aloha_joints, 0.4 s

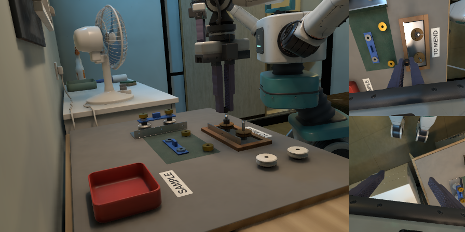R joints 131 10 -94 85 -50 97 -104, 372 8 254, 0 0 -100, 0 100 0, 128. L joints 31 117 -27 117 114 -85 133, 292 473 110, 0 -1 -100, -86 -50 0, 17. Torso joints 217. Base. Camera 294 1189 273, 17 -95 -24, -98 -16 -8
[0.543, 2.045, -0.477, 2.040, 1.987, -1.491, 2.316, 0.13, 2.287, 0.176, -1.640, 1.477, -0.875, 1.692, -1.822, 1.00, 0.217, 0.000, 0.000, 0.000]

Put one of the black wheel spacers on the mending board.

[0.145, 1.778, -0.099, 1.861, 1.779, -1.555, 2.363, 0.00, 2.288, 0.176, -1.639, 1.477, -0.873, 1.693, -1.822, 1.00, 0.216, 0.000, 0.000, 0.000]
